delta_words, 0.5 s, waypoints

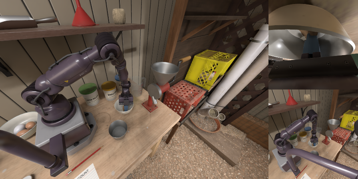R -60 512 406, -4 94 -33, 99 9 14, 0. Camera 537, 0 63 77, 100 0 0

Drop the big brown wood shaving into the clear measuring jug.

R left 3 down 2 tipleft 2 open 1
